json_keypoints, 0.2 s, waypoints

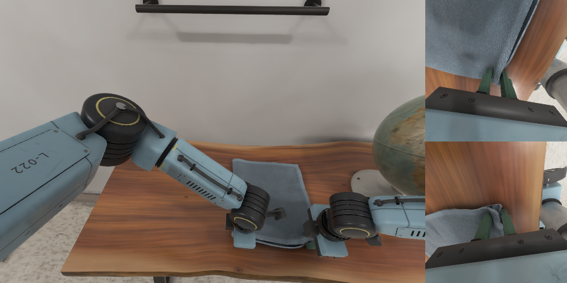R 303 -257 776, 10 0 -100, -99 2 -10, 23. L 309 -59 776, 11 0 -99, -99 3 -11, 19. Camera 101 6 1351, 71 5 -70, 7 -100 0
{"right": {"points": [291.2, -257.2, 895.1, 324.6, -257.9, 777.8, 281.3, -257.0, 773.5]}, "left": {"points": [295.2, -59.4, 894.9, 288.9, -58.8, 773.5, 328.1, -59.9, 777.9]}}

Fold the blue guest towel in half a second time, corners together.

{"right": {"points": [291.0, -258.7, 892.6, 315.5, -258.7, 774.3, 287.4, -258.1, 771.8]}, "left": {"points": [297.2, -58.4, 891.1, 297.0, -57.4, 770.4, 322.8, -58.0, 773.1]}}
